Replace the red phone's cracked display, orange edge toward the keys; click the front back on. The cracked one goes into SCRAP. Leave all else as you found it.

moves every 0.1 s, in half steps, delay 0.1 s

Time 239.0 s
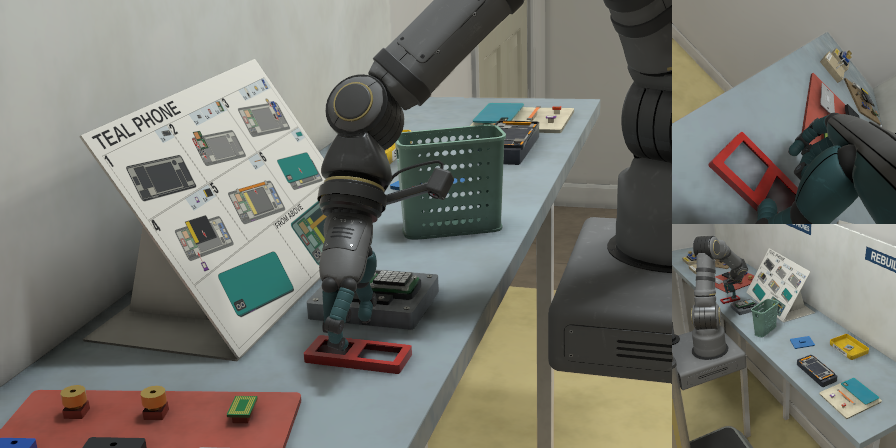C520 R501607456500600501466501406032t513508591i513570591m505537562e570517499

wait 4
R501502502
hold
hold
R499502502
hold
hold
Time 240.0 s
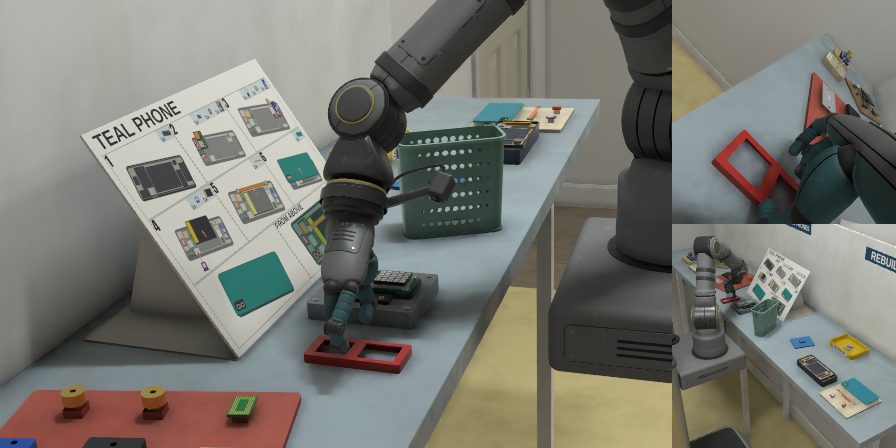C520 R502607456500600501466500406032t513508591i513570591m505537562e570516500

R499510502
R499518502498502499500
R499524502
R499522502
hold
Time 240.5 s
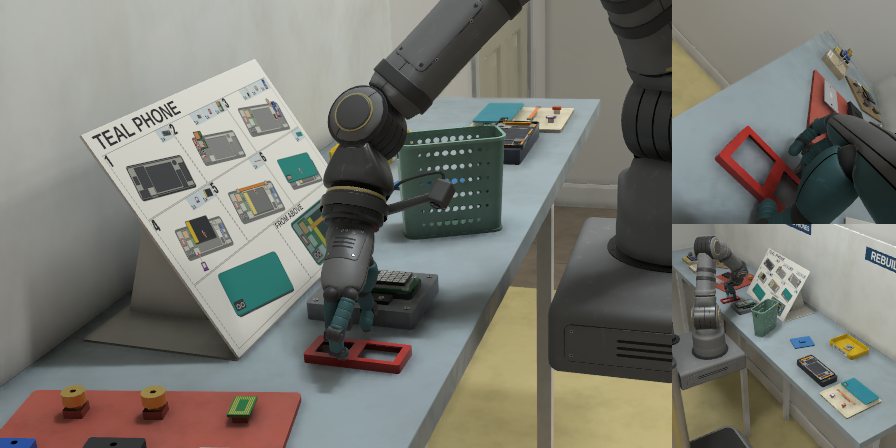C520 R501610456500600500465500406032t513508591i513570591m505537562e568517499

hold
hold
Rt500503499i500497500
Rt500505499i500495500
hold
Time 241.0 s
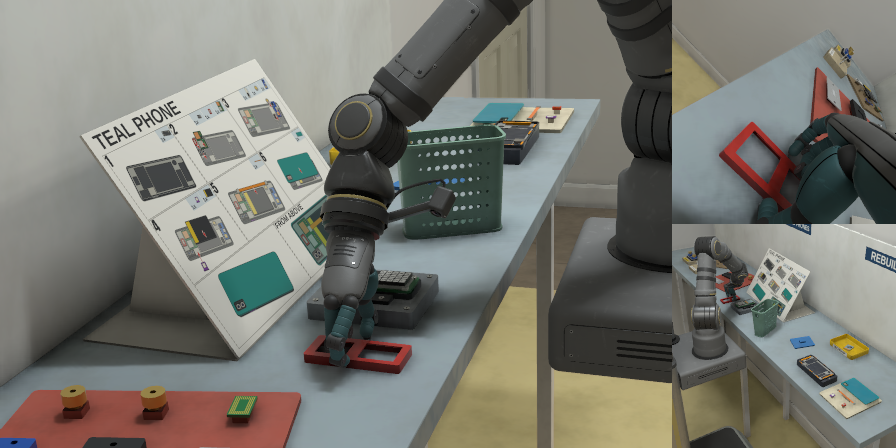C520 R501611456500600500465500406030t513510591i513569591m505537562e568517499

Rt501505500i501495500
Rt501504500i501495500
Ri501495500
Rt500499500i500499500
R500504500t499502499i500496498m500500499
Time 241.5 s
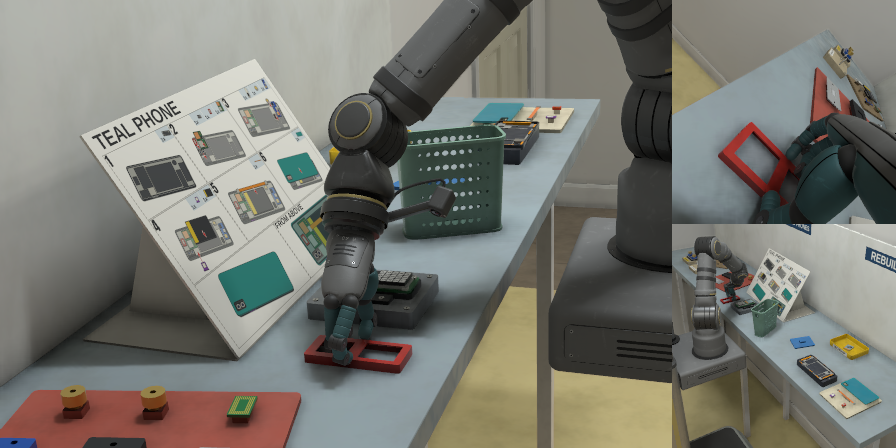C520 R501611456500600500465500406023t514514591i514563592m505537562e568517499

Rm500500497
Rt500504499
Rt501505499i501495499m500500497
Ri501494499m500500497
Rt500506499i501493499
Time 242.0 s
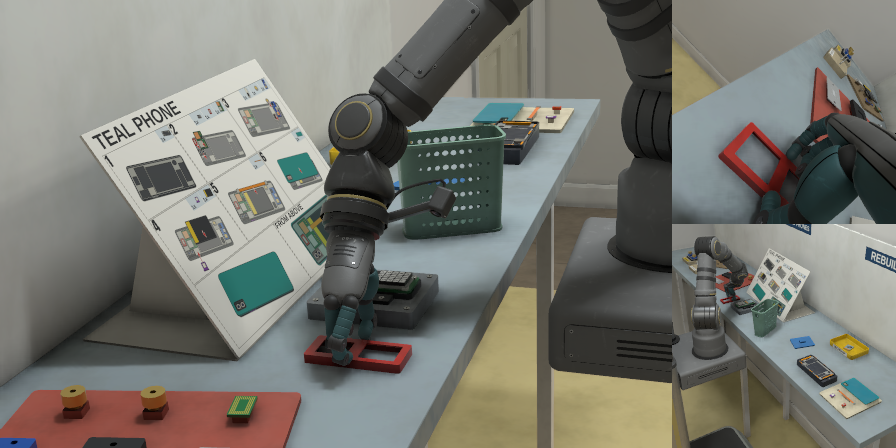C520 R501611456500600500465500406023t514514591i514563591m505537558e568517499

hold
R501500502t500507499i501492498m500500498
R501488502
R501468504t500509498i501490497m500500498e520490503
R501442517
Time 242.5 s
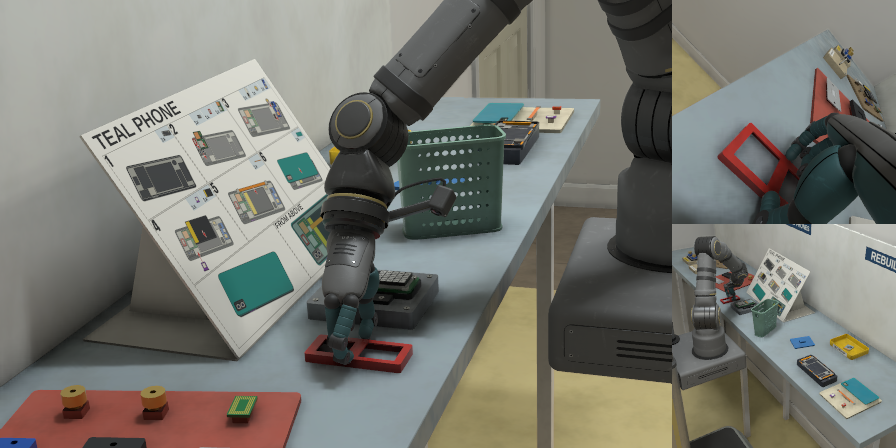C520 R502610456500600500465500406023t513514591i514563592m505537556e568517499

R504426537t501510497i502489497m500501498
R509442571
R515468602
R517492617
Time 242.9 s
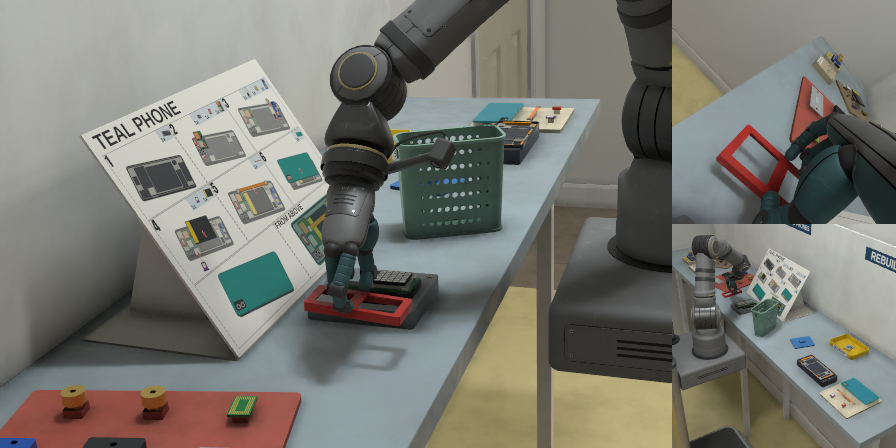C520 R503598465500600500465500406023t514514591i514563592m505538554e576512507

R516502614500498500500
R512512589
R509516557
R505514526
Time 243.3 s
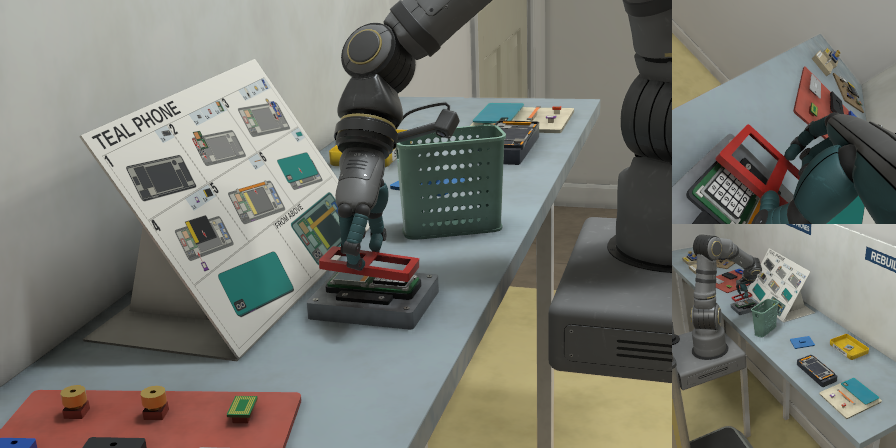C520 R505598482499600499466499406023t514514591i514563592m505538554e578511511

R501508511
hold
hold
R498510501501500498500
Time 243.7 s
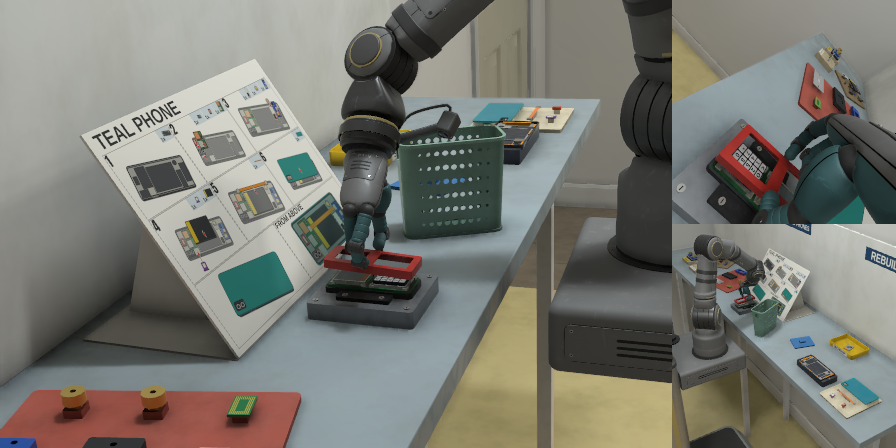C520 R506599486500600500466499406023t514514591i514563592m505538554e578511512

R497518503499502496500
R497522503
R499520502
R500518500
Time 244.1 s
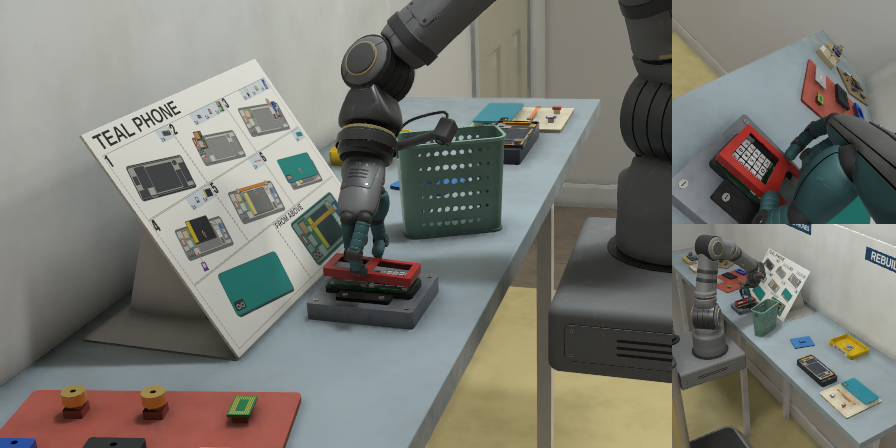C520 R506602486502600499465500406023t514514591i514563592m505538554e576512511

R500516500
R499512502
hold
hold
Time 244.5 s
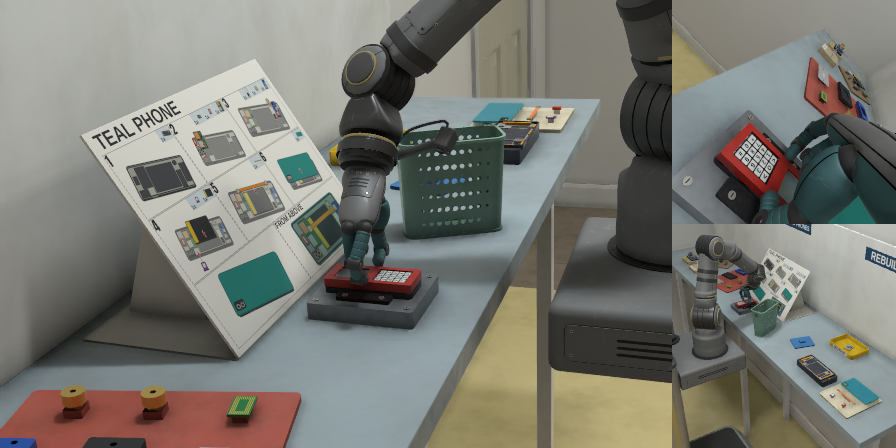C520 R506604486501600499465500406023t514514591i514563592m505538554e575512510

R499508502t500512496i501487495m500500499
R500514500t501519494i503482492
R500518500t501520493i503481491
R500522500
R500526500
R500530500
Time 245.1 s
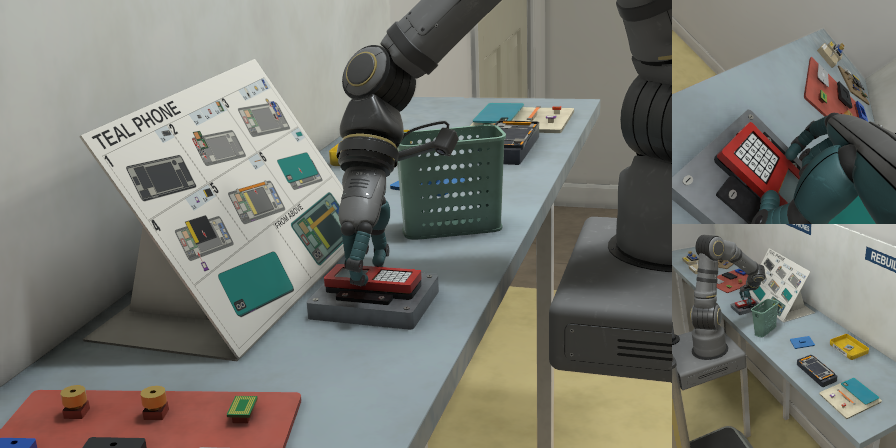C520 R506604486501600499465499406024t514514591i514563591m505538553e574512510

hold
hold
hold
R498520499
R498512499
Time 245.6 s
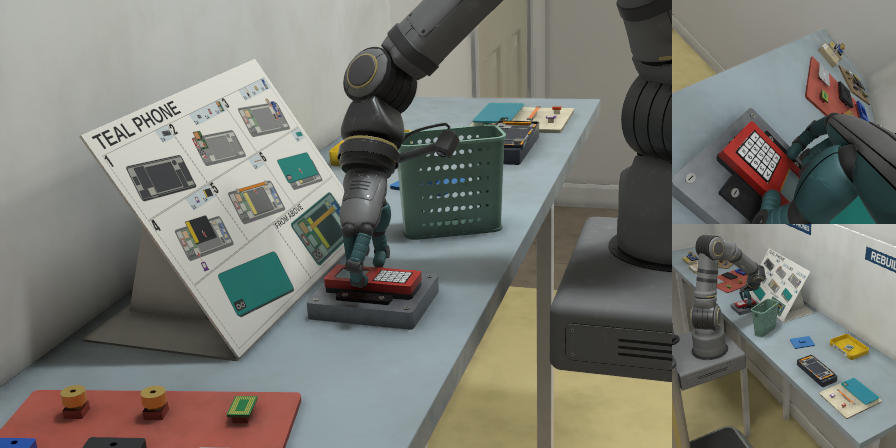C520 R506605486501600499465500406024t514515590i514564590m505538553e574513510

R498504499
R498498499
R498498499
hold
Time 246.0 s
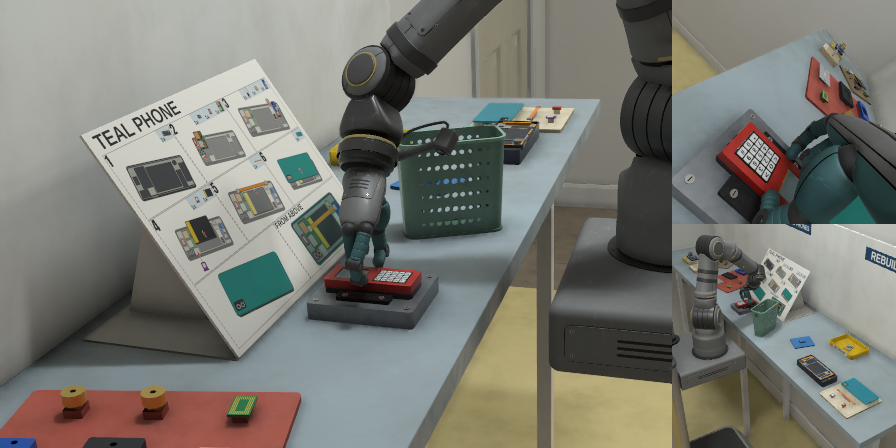C520 R506604486502600500466500406023t514515591i514563592m505538553e575513510

hold
Rt501515496i503485494
Rt500505499i501494499
Rt500499500i500501500
R500500500t499499500i499502500
Rt499498500i499503500
Rt499497500i499504500
Rt499494500i499506500m500499504
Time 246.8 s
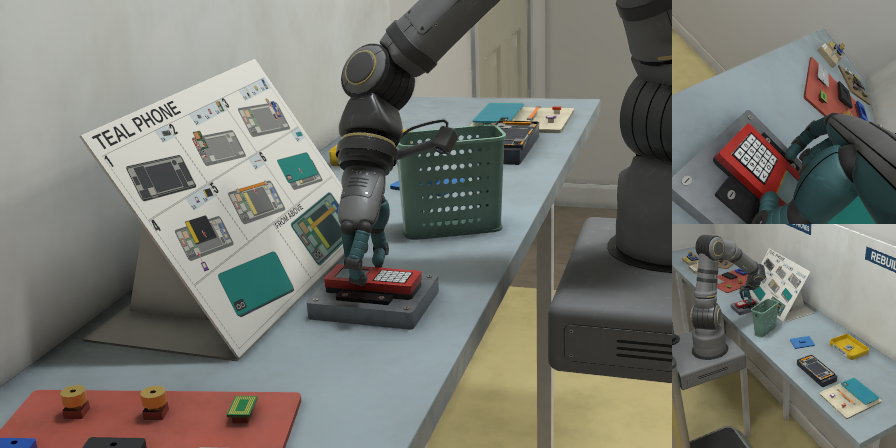C520 R505604486501600499465500406026t514513592i514565592m505538553e575512510

Rt499496500m500500505
Rm500500505
Rm500500505
Rm500500504
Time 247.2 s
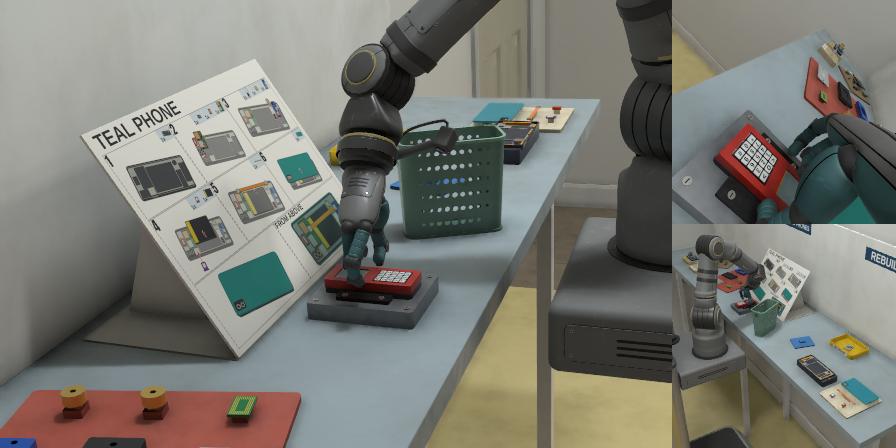C520 R505604486502600499465500406033t513508592i513570592m505537557e575512510

Rm500499504
R499500502
R499486502
R500466500
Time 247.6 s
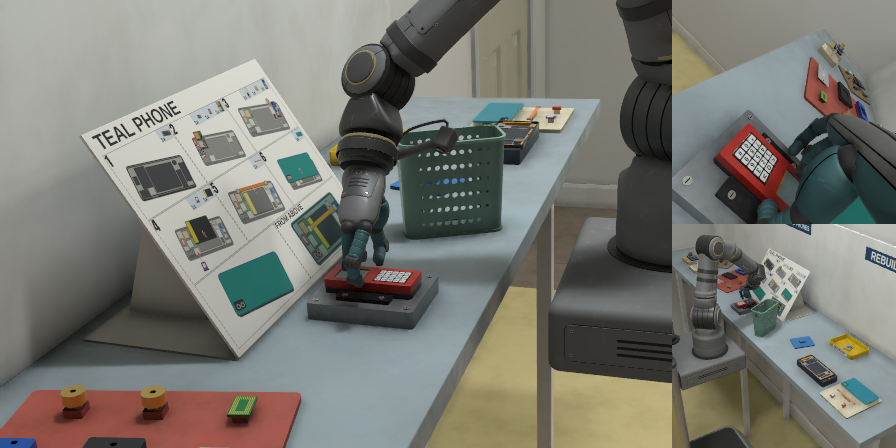C520 R505604486502600499465500406032t513508592i513570592m505536562e575512510

R500440500501500502500
R500422500
R499428502
R499446502
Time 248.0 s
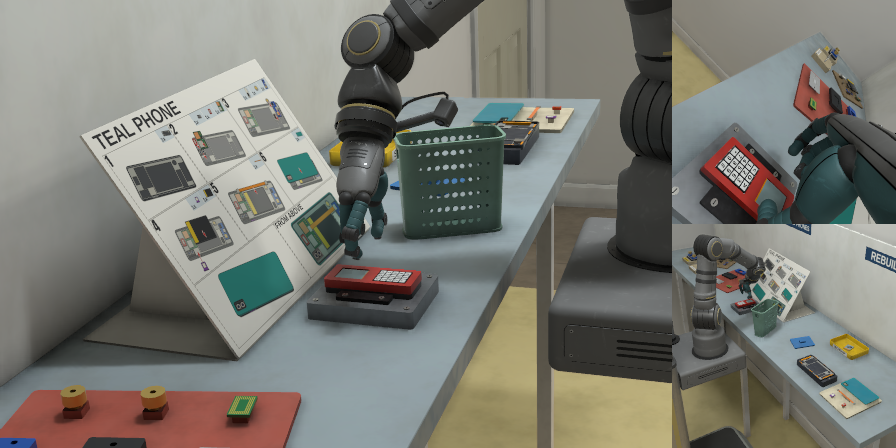C520 R505594486500600500465500406032t513508592i513570592m505536562e580511513

R500472500
R500488500
hold
hold
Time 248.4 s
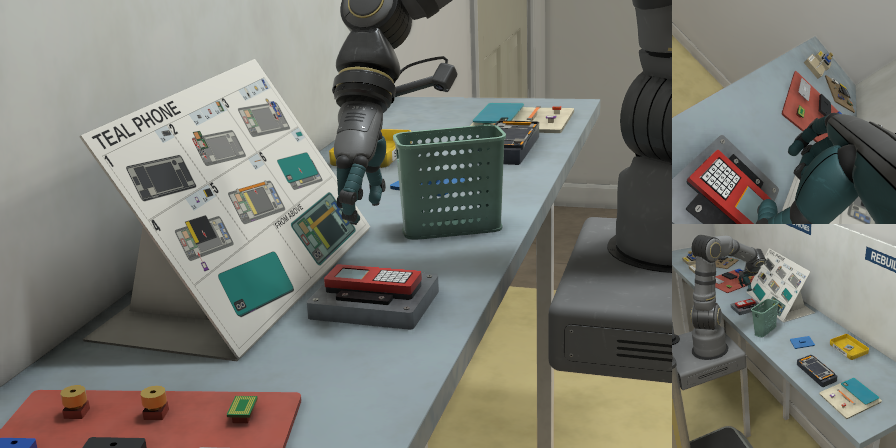C520 R505587486500600500465500406032t513508592i513570592m505536562e583510515

hold
hold
hold
hold
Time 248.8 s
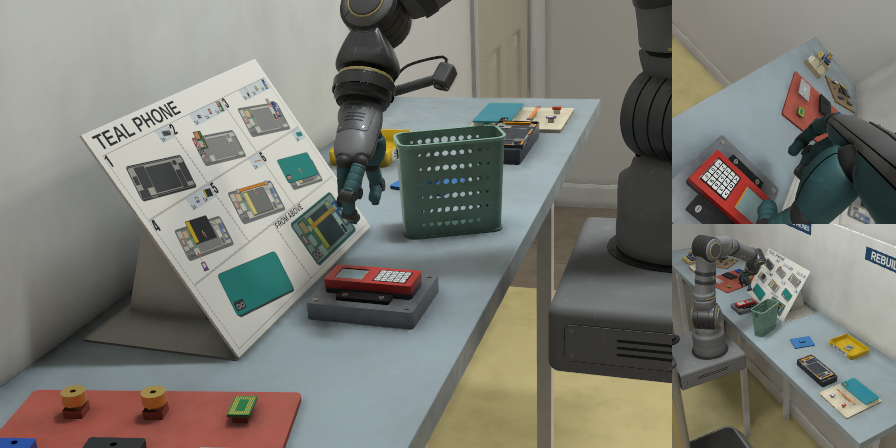C520 R505587486500600500465500406032t513508592i513570592m505536562e583510515

hold
hold
hold
hold
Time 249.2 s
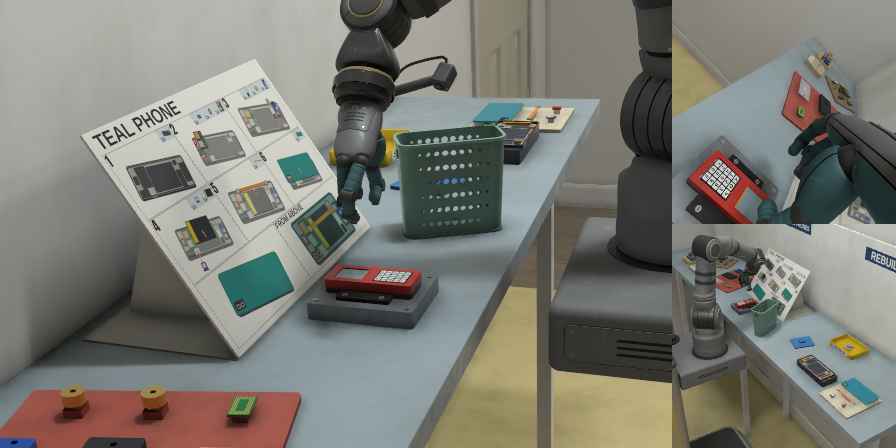C520 R505587486500600500465500406032t513508592i513570592m505536562e583510515

done
